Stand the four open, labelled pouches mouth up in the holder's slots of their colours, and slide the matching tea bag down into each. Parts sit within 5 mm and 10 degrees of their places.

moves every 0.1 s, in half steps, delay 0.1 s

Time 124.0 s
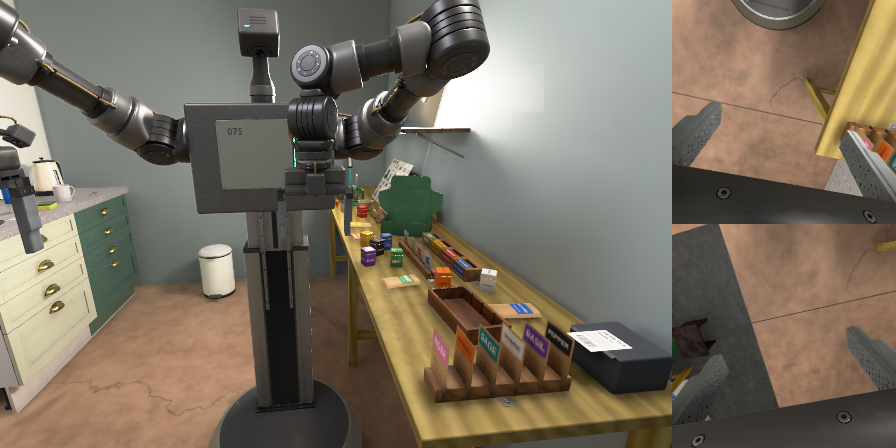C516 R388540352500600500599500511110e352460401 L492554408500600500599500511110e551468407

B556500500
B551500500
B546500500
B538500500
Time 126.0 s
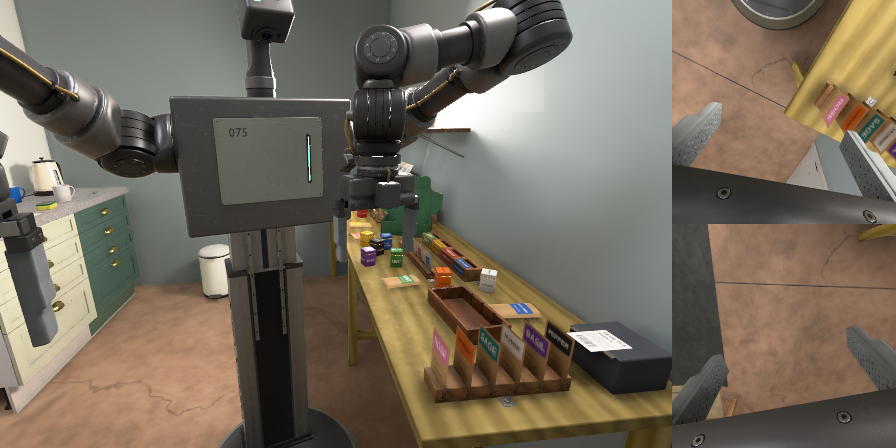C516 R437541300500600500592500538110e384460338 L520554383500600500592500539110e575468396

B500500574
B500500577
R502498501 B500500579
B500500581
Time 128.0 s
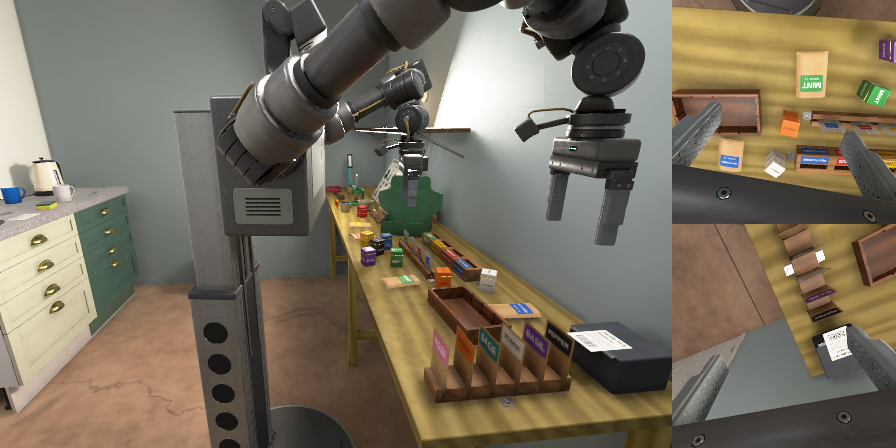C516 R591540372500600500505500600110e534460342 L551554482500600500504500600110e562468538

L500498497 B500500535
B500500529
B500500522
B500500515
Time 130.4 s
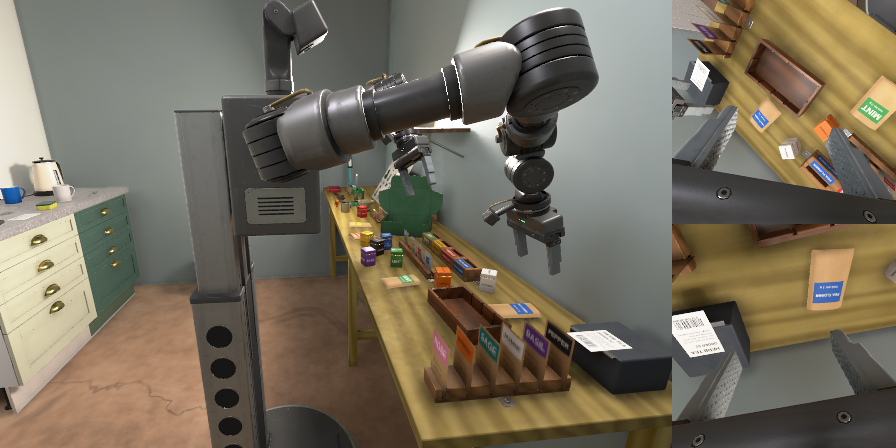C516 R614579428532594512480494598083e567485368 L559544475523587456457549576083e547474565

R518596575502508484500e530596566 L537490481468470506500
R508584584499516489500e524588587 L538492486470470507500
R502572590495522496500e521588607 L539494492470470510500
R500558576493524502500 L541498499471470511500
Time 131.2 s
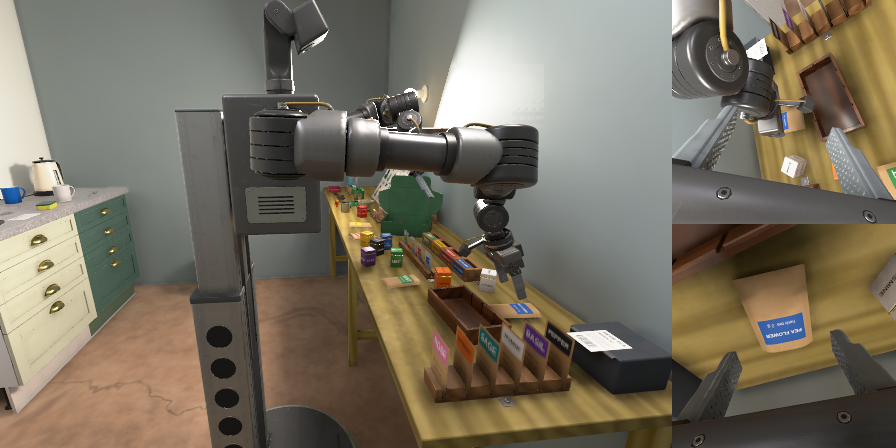C516 R616606452538593501500499600083e574517398 L574542472535570438429563531083e546491576

R500502500500502500500 L532514530475470516500
R499500502 L529518538477468517500
L525522547477468517500
L520526553477468517500
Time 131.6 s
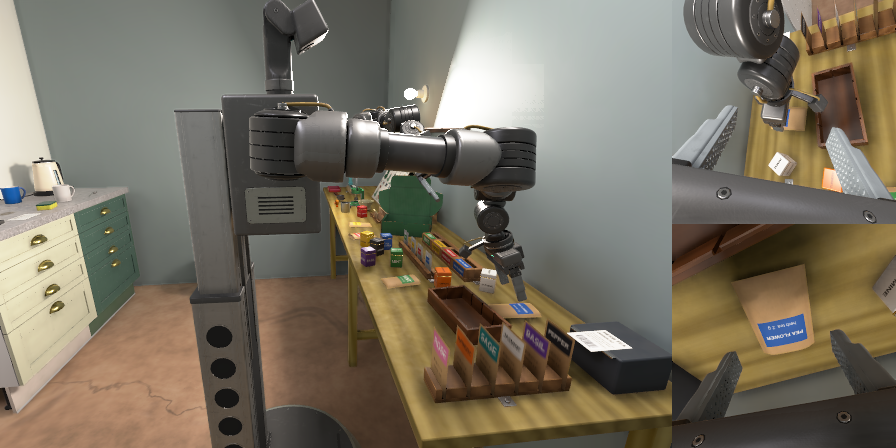C516 R616607452537593500502500600083e574518399 L581546479542562434418557500083e542501585

L515530559478468519500e453540552
L509534567480468520500e449530554
L501536574481468518500
L495538582481468518500
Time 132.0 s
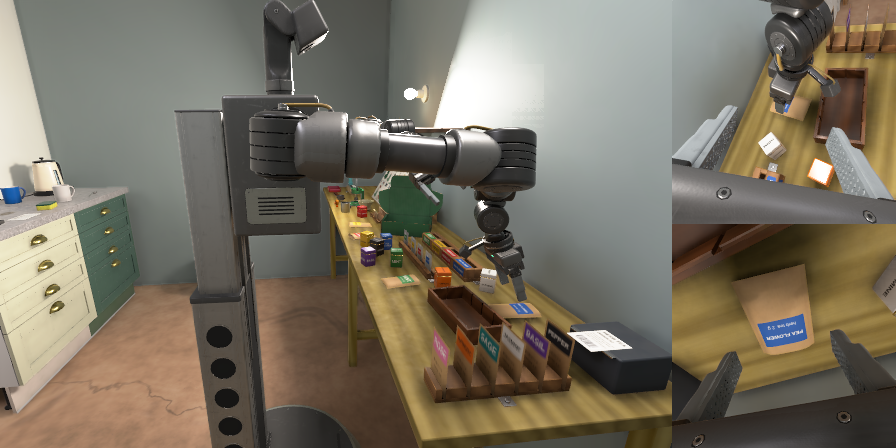C516 R616608452537593500501500600083e574518399 L584552491549558435414544474083e532509594

L489542590483466519500
L481544597483464519500
L475546599484464518500
L468548604484466518500
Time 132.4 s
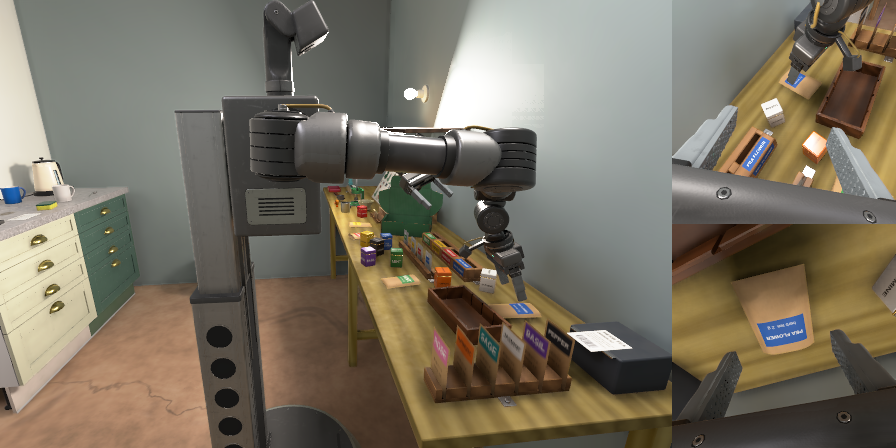C516 R617607452537593500501500600083e574518399 L581560509557557441419528449083e517515605

L461550606487466517500
L456550607488466516500
L451548606489466514500
L450546605490468513500
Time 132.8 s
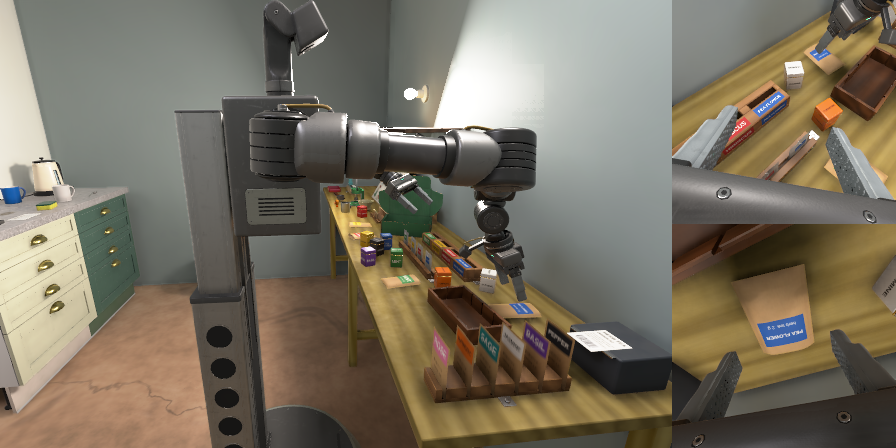C516 R616607452537593500501500600083e574518399 L573570530563558449431514429083e495518614

L446546603491468511500
L444546603493468510500
L440544601493468510500
L438544601494468508500
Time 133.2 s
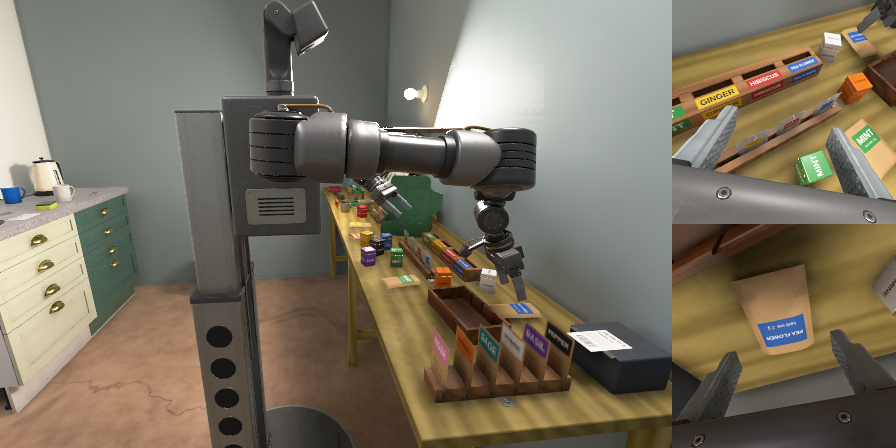C516 R616607452537593500501500600083e574518399 L562579550569560460447504415083e472515618

L438544601494468508500
L435544601495466506500e426470494
L435544598496466505500e433476492
L433544597498466503500
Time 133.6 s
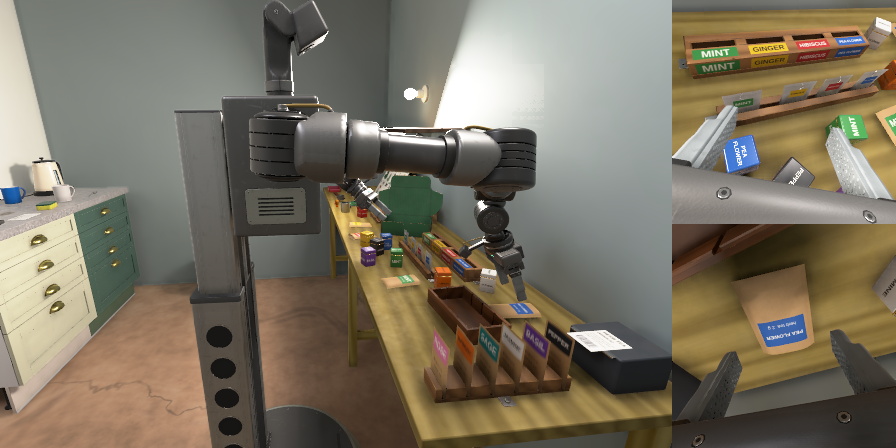C516 R616607452537593500501500600083e574518399 L549588570573563474468498405083e456508617

L430546600498464503500
L430544598499462502500
L429544596500460500500
L431544593501458498500
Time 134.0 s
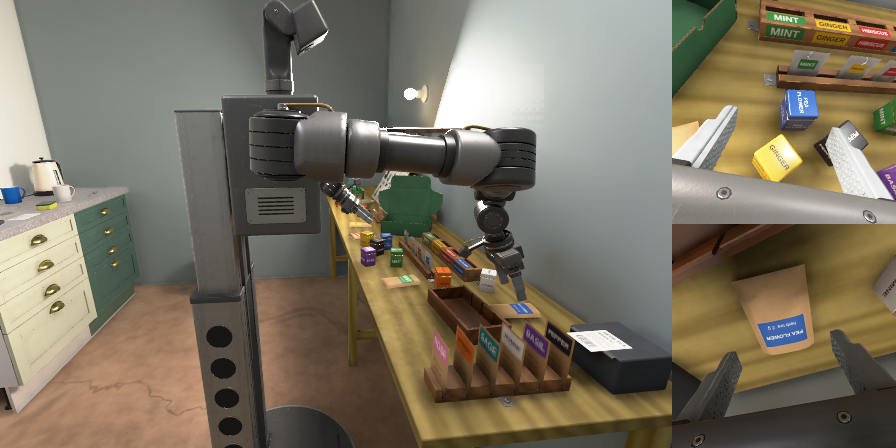C516 R616607452537593500501500600083e574518399 L535596589577563491492496400083e447504615

L437544588502458497500e516510505
L449540577504458495500e543522510
L457536566506458492500e563540513
L473530548506462489500e567554511
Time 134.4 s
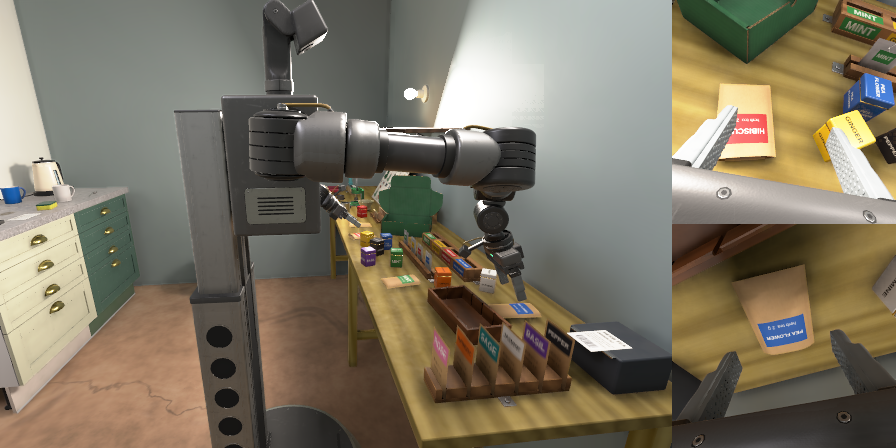C516 R616607452537593500501500600083e574518399 L523604604578562511516498401083e449505616

L486524532506468492500e560560508
L496514515505478494500
L501508506504486495500
hold
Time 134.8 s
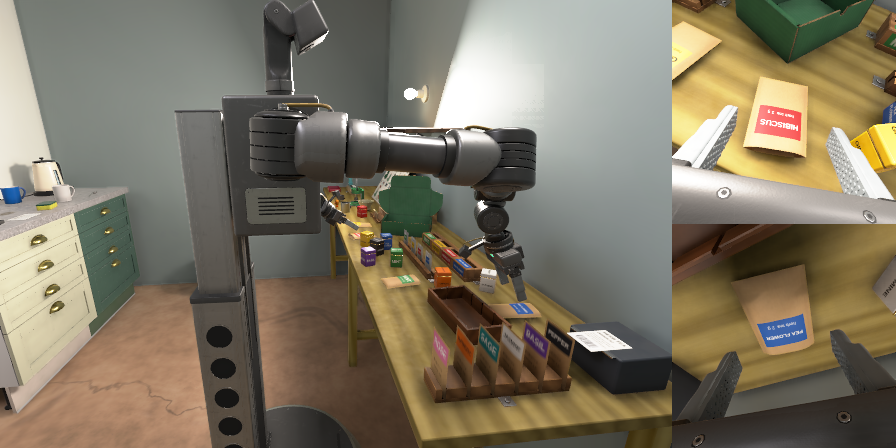C516 R616608452537593500501500600083e574518399 L519609611576557530537500407083e460515617

hold
hold
hold
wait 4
L507508500
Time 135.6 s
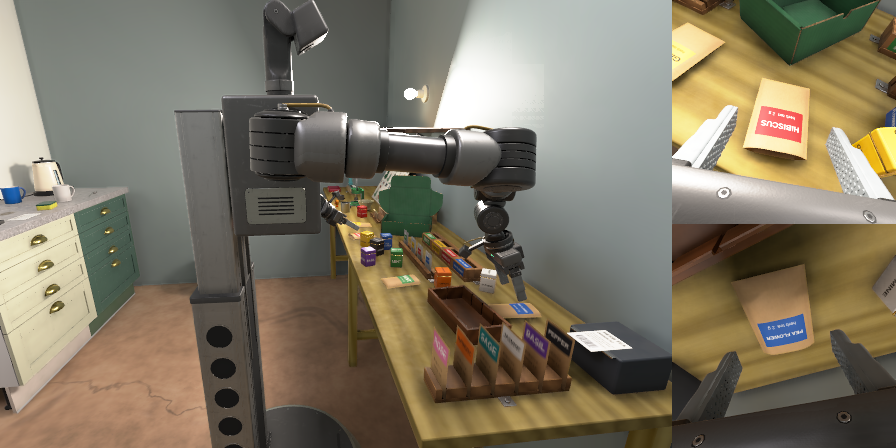C516 R616607452537593500501500600083e574518399 L519609612576556533540500408083e461517617

L513520503
L521536506
L523546510e524538495
L523546510e516538495
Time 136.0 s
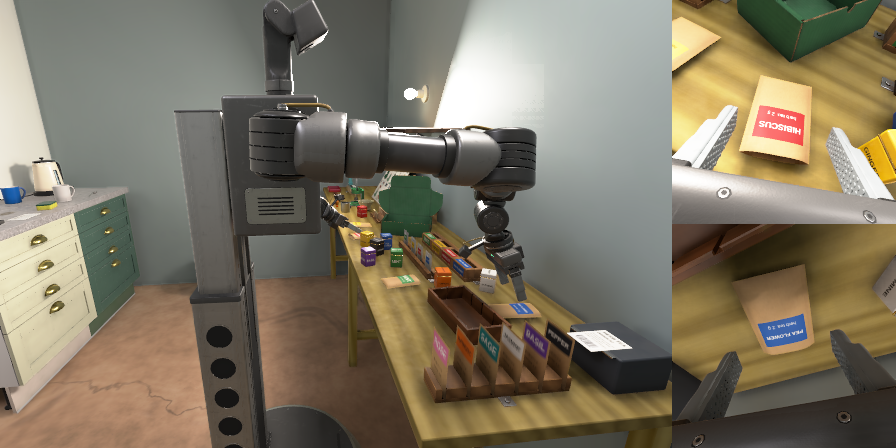C516 R616607452537593500501500600083e574518399 L522614612576556533539500408083e464520617

L517538508e514530495
L510522503
L507510500
hold
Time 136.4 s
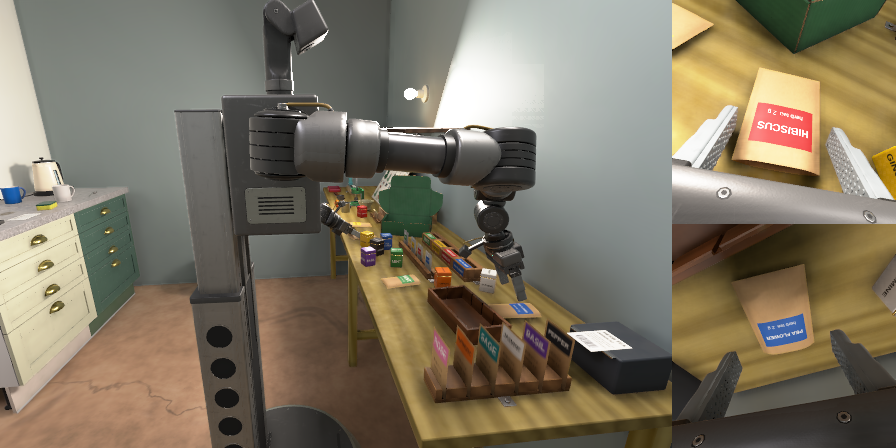C516 R616607452537593500501500600083e574518399 L526620614576556533539500408083e467526617

hold
hold
L497500500500500500481
hold
hold
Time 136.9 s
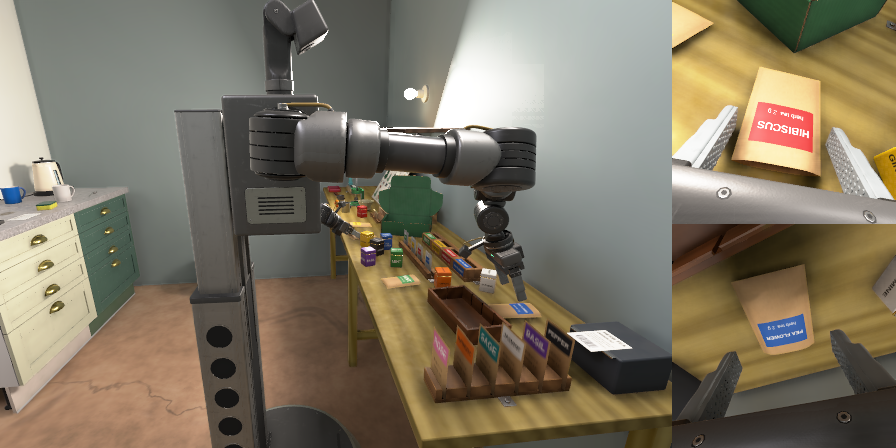C516 R616607452537593500501500600083e574518399 L526621614576556533540500408083e468527617

hold
hold
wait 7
L500484500
L500468500
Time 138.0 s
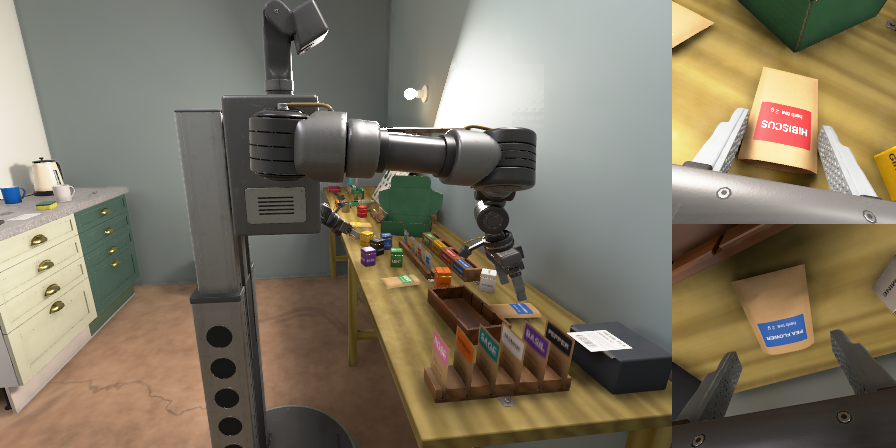C516 R616607452537593500501500600083e574518399 L526621614576556533540500408064e468527617

L498464499490496500500
L499470494479492501500
L505472491467490500500
L508472486462488501500
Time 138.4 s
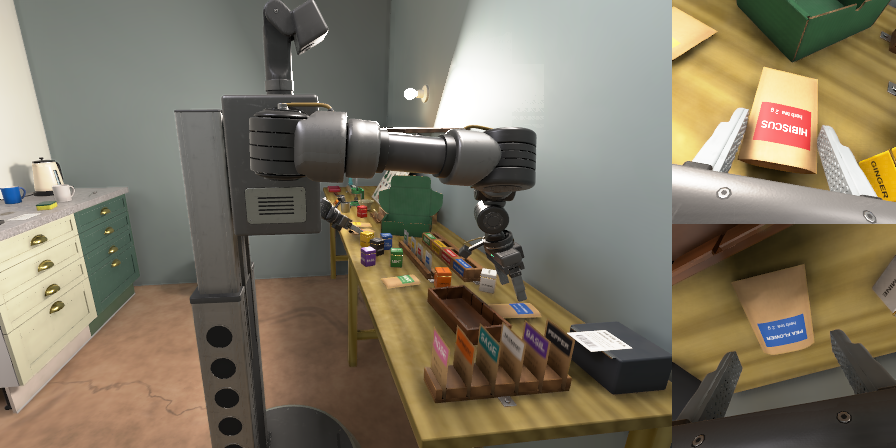C516 R616607452537593500501500600083e574518399 L525616614576557532541496409064e464519617

L512472481459486501500
L514470475460486502500
L518466471460484502500
L521466466460484502500
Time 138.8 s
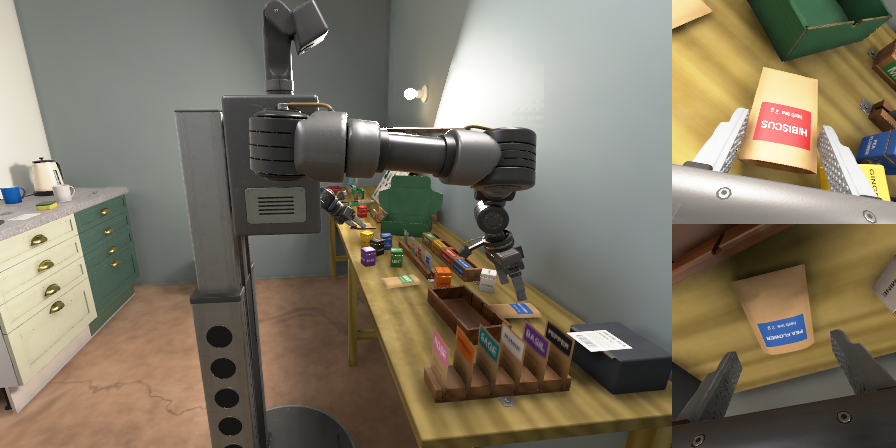C516 R616607452537593500501500600083e574518399 L528610610573565522550471418064e458509617

L526464462460482502500
L532462459459482504500
L535460454461482505500
L539460449462482506500
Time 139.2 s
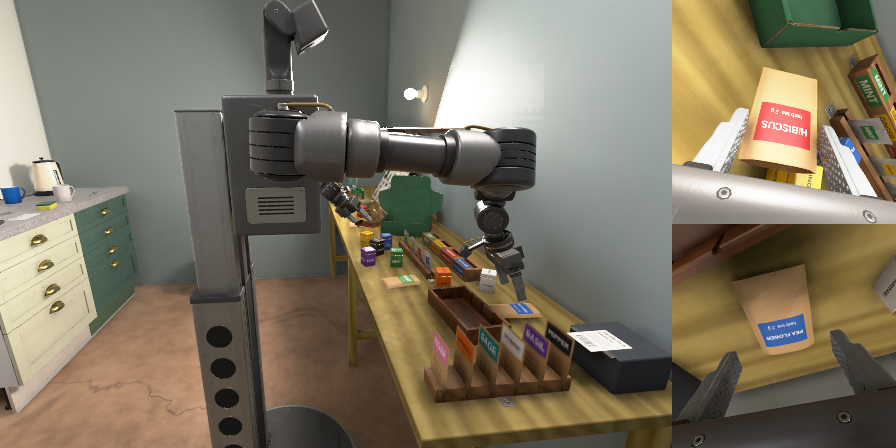C516 R616607452537593500501500600083e574518399 L533603603570570512559452435064e453502616

L543458447462480506500
L548456444462480506500
L551458441461478508500
L552458439463478509500
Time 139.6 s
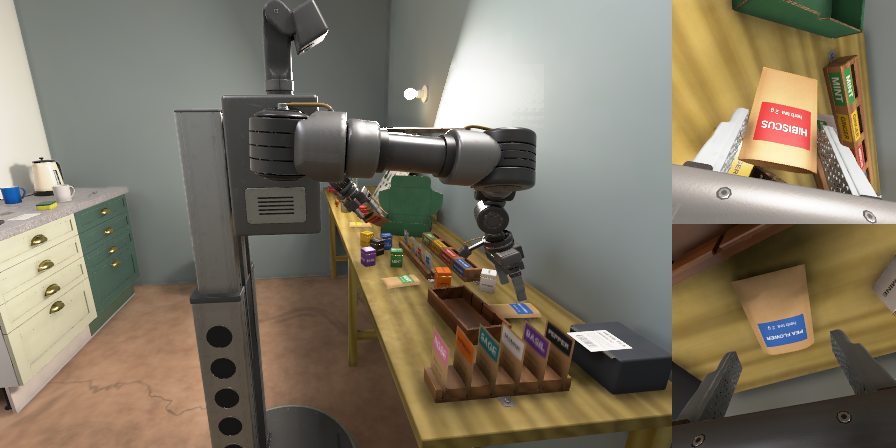C516 R616607452537593500501500600083e574518399 L541594593567575502568440458064e453500616

L553456437466476509500
L557454435466476509500
L561456433466476509500
L564458433466474512500
